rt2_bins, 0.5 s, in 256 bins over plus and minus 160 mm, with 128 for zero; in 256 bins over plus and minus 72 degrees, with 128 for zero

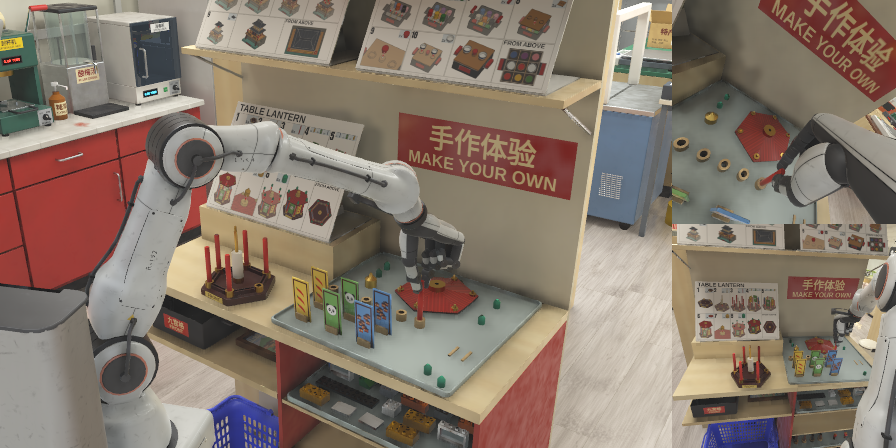R 547 -445 115, 0 1 -100, 86 -50 -1, 0, tips 21 52 176, 23 80 178, 9 62 98, -14 57 88, -30 57 79. Base. Camera -814 -572 831, 90 21 -39, 22 -97 0

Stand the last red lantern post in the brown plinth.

0 128 128 150 128 128 128 255 128 128 128 128 128 128 128 129 123 127 129 124 127 130 124 128 128 128
